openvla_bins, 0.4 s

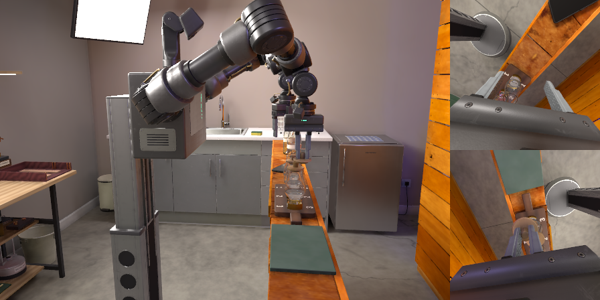R 233 14 1081, 1 98 19, -99 -1 14, 15. L 247 -67 1450, 1 98 19, 96 -6 28, 84. Base. Camera 1431, -1 -98 -19

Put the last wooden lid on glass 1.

134 111 199 128 128 128 1 124 110 185 128 128 128 194 128 128 128
